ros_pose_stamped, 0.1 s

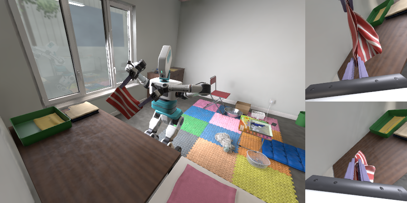R 600 -49 1172, 81 -8 -59, -49 -63 -60, 13. L 559 103 1046, 87 -29 -41, -49 -63 -60, 14. Base. Camera 1193 696 1478, -73 -55 -41, -61 79 3
right_pose: {position: {x: 0.6001, y: -0.0486, z: 1.1717}, orientation: {x: -0.798, y: 0.396, z: -0.424, w: 0.163}}
right_gripper: {position: 0.0127}
left_pose: {position: {x: 0.5591, y: 0.1035, z: 1.0459}, orientation: {x: -0.728, y: 0.417, z: -0.533, w: 0.107}}
left_gripper: {position: 0.0137}
base: {forward: 0.0000, left: 0.0000, turn_left: 0.000}

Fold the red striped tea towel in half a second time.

right_pose: {position: {x: 0.6034, y: -0.0425, z: 1.1871}, orientation: {x: -0.802, y: 0.360, z: -0.453, w: 0.149}}
right_gripper: {position: 0.0113}
left_pose: {position: {x: 0.5615, y: 0.0971, z: 1.0484}, orientation: {x: -0.730, y: 0.375, z: -0.563, w: 0.096}}
left_gripper: {position: 0.0094}
